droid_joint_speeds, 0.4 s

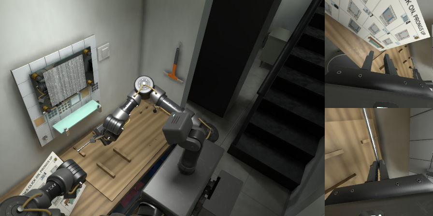R joints 106 5 -116 105 -71 -32 -77, 607 -72 208, 66 -3 -75, 75 -4 67, 7. L joints 129 39 -125 139 -57 -12 -132, 467 238 267, 41 -11 -91, 61 -70 36, 30. Torso joints 763. Base. Camera -57 506 1315, 31 -64 -70, -84 -54 12

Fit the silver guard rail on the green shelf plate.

[0.73, -0.36, -0.33, 0.37, 0.04, -0.01, 0.71, 1.00, -0.01, -0.01, 0.00, -0.01, 0.00, 0.00, 0.00, 0.73, 0.001, 0.000, 0.000, 0.000]
